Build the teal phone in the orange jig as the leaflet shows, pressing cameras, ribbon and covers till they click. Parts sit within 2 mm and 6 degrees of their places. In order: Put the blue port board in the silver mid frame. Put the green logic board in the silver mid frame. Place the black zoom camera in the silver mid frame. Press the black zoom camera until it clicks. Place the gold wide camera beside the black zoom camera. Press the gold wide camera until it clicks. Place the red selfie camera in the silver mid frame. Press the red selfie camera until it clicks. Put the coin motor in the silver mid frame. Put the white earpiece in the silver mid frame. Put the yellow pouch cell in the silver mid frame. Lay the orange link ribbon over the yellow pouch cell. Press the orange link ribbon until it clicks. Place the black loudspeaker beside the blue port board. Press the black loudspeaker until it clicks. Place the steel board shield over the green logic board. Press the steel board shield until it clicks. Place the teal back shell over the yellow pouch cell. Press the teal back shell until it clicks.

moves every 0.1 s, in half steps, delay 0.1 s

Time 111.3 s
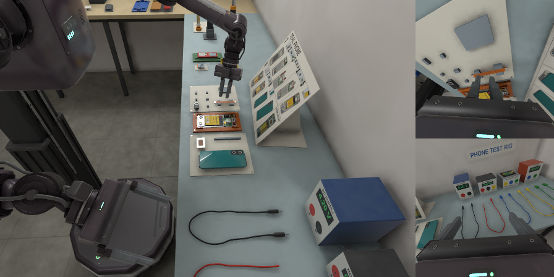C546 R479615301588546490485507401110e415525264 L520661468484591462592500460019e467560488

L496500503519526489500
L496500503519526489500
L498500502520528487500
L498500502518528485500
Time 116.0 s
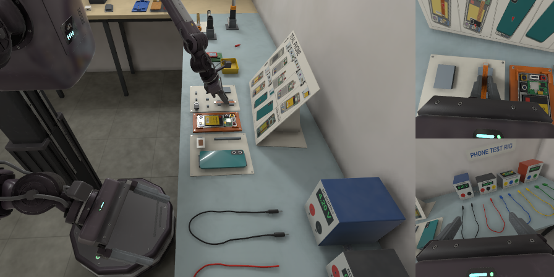C546 R479615301588546490485507401110e415525264 L524666467551586502505500400011e453552508

L500498502
L500500502500500500496
L498500500500500500508
hold
hold
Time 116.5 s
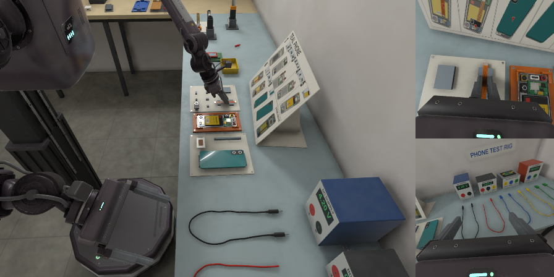C546 R479615301588546490485507401110e415525264 L524666467551586502505500400011e453552507

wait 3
L498486500
L498472498
L493472483
L482478464
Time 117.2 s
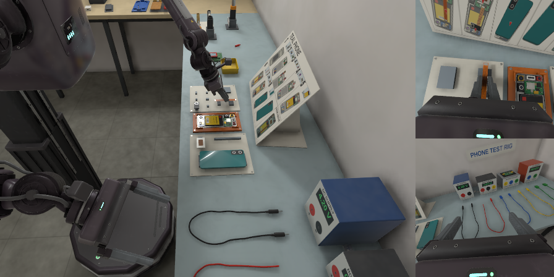C546 R479615301588546490485507401110e415525264 L524662466551586502505500400011e452550509

L475482441
L470488424
L467494416
L467500418
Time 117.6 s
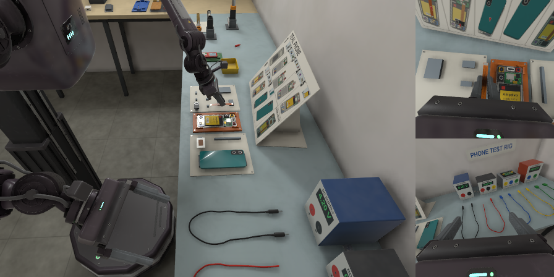C546 R479615301588546490485507401110e415525264 L518659452551586502505500400011e454551507

L468506424
L471510432e530522461
L478514449
L485516468
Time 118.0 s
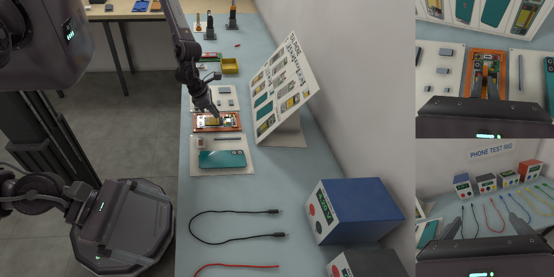C546 R479615301588546490485508401110e415525264 L512661436551586502505500400011e460556499

L492512485
L497506496
hold
hold
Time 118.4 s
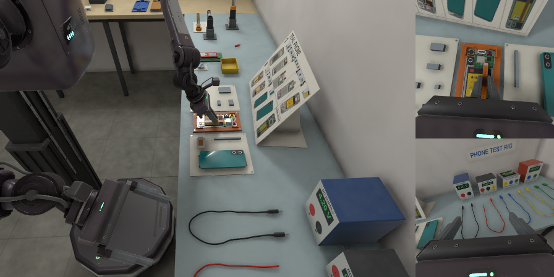C546 R479615301588546490485507401110e415525264 L511663433551586502505500400011e462559495

L498500502
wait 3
L496500503
L496502503
L498504500
L498506500
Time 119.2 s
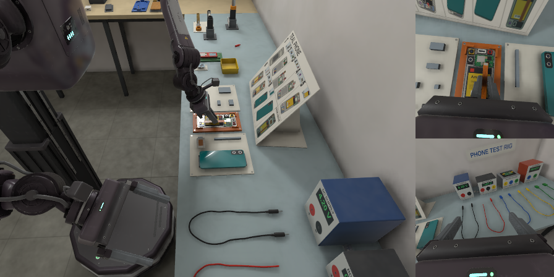C546 R479615301588546490485508401110e415525264 L511664433551586502505500400011e462559495

L498506502
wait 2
L498502502500500500510
L498502502500500500504
hold
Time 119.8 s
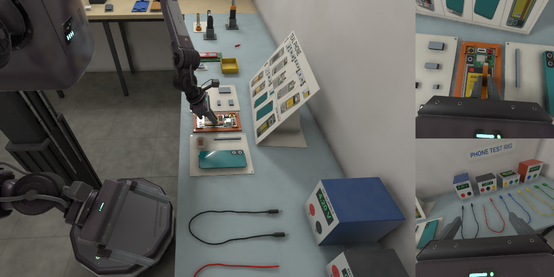C546 R479615301588546490485508401110e415525264 L511665433551586502505500400011e462559495

hold
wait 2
L498498502
L498492502
L498488500
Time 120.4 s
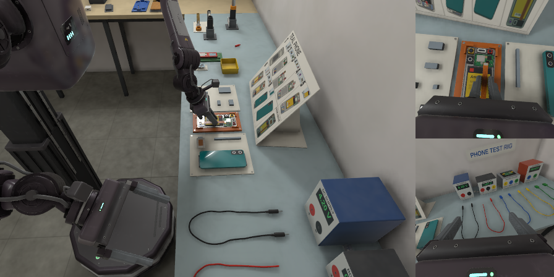C546 R479615301588546490485508401110e415525264 L511665433551586502505500400015e462559495

L498490500
hold
hold
hold
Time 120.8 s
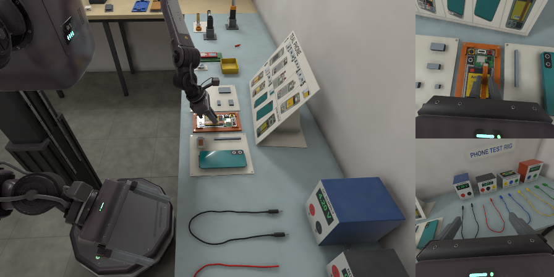C546 R479615301588546490485508401110e415525264 L511663433551586502505500400015e462559495

L498498502500500500485
hold
hold
hold
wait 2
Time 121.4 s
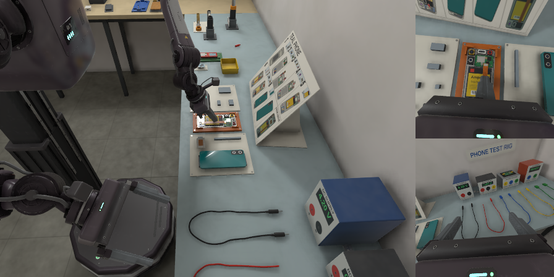C546 R479615301588546490485508401110e415525264 L511663433551586502505500400000e462559496

L498502500
L500506500
L500508502
L500510502
L498510502
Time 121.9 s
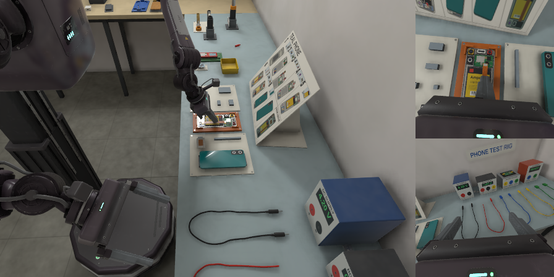C546 R479615301588546490485508401110e415525264 L511664433551586502505500400000e462559495

L496510503
hold
hold
L498508502
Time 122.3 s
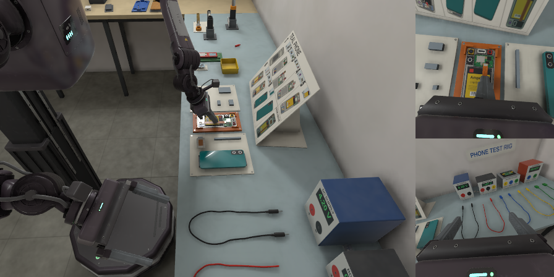C546 R479615301588546490485508401110e415525264 L511665433551586503505500400000e462559495

L498504502
L496502503
hold
hold
hold
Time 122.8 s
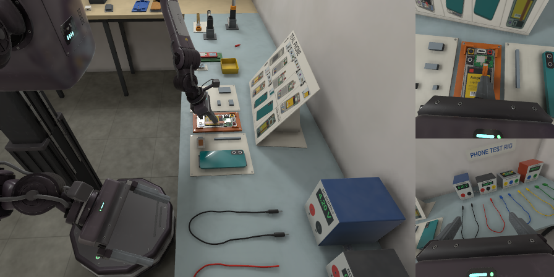C546 R479615301588546490485508401110e415525264 L511665433551586502505500400000e462559495

L498492502500500500540
L497482505500500500540
L490476516498498500540
L480478529498500502540
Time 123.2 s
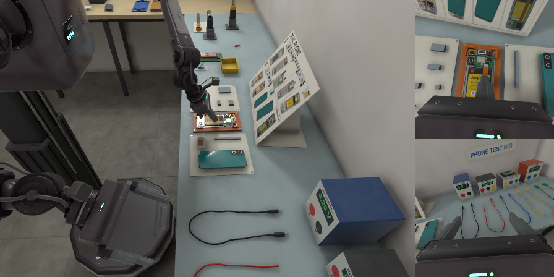C546 R479615301588546490485508401110e415525264 L511662433551586503505500400000e462559496

L469482549500500502540
L461488565500500502540
L458494569499500504500
L458498569499500504500e454470543
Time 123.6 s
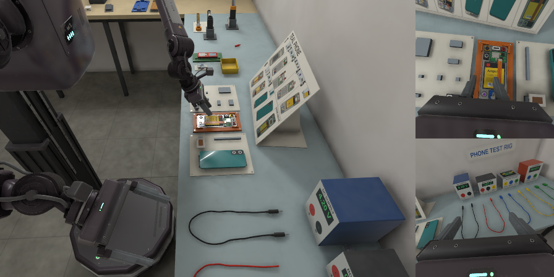C546 R479615301588546490485508401110e415525264 L504659445549587502505500400045e455554505

L459504565501500504500e451482538
L464510558e443498537
L472516543500500502500e457504525
L482516527
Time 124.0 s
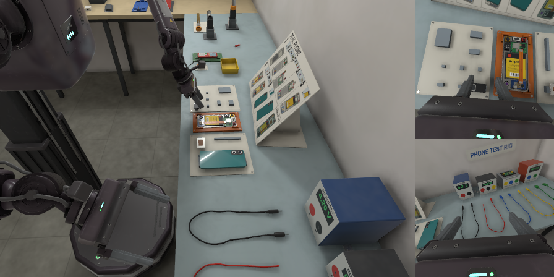C546 R479615301588546490485507401110e415525264 L496660458547588502505500400049e443550515

L492512513
L497508505500500502500
hold
L498500500
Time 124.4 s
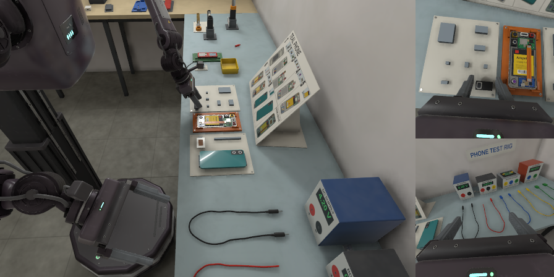C546 R479615301588546490485507401110e415525264 L494663461546589502505500400049e440550516

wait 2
L498506500
L498510500
L498510500
L498506502
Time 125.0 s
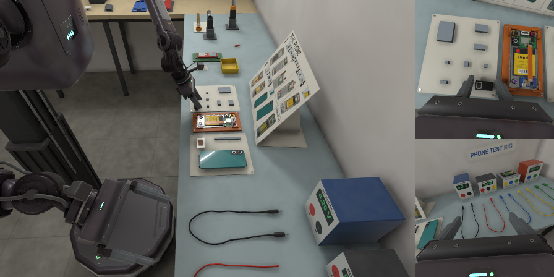C546 R479615301588546490485507401110e415525264 L494664461545589502505500400049e441551515

hold
L498500500
hold
hold
L500498500500498498497
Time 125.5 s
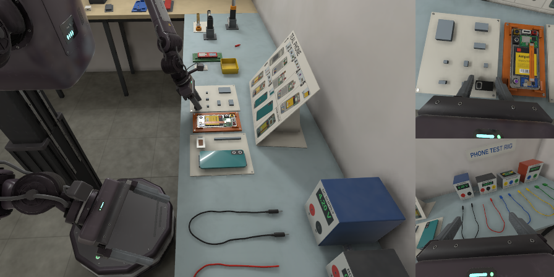C546 R479615301588546490485507401110e415525264 L494665461546589502505500400049e441552515

L500498500500498498496
L498500500500500500500
hold
hold
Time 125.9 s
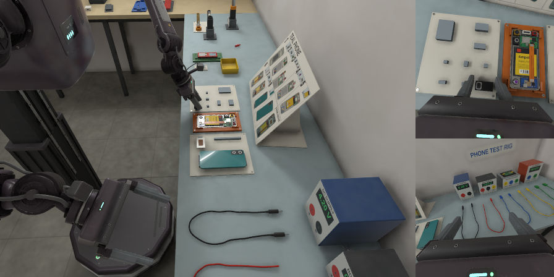C546 R479615301588546490485507401110e415525264 L494665461546589503506500400045e441552515

L498498500500500500497
hold
L498498500500500500497
hold
hold
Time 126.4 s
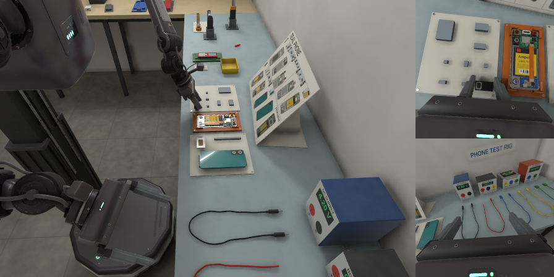C546 R479615301588546490485507401110e415525264 L494665460546589503506500400041e441552515

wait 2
L498490502
L500478498
L502474484
L506476463
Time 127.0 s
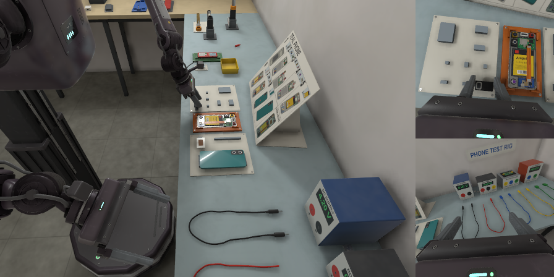C546 R479615301588546490485507401110e415525264 L495662460546589503506500400041e441551516

L512482435
L516490417
L515498413
L515506423
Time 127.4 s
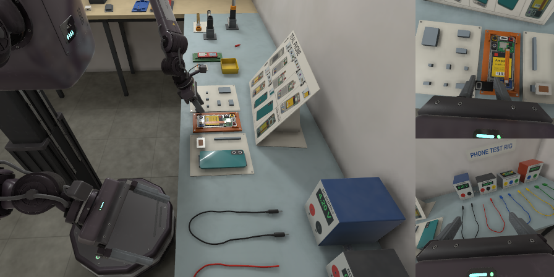C546 R479615301588546490485507401110e415525264 L498659445546589503506500400041e449554510

L510512444
L505516465e527516468
L502514484
L499508496
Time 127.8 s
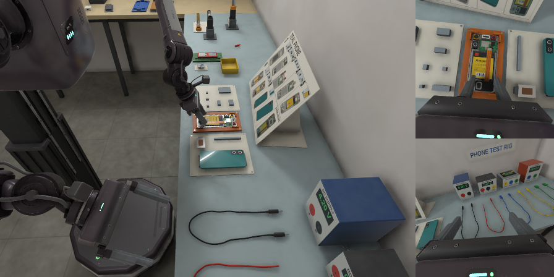C546 R479615301588546490485508401110e415525264 L500662433546589503506500400041e457560500

hold
hold
hold
L498502502
hold
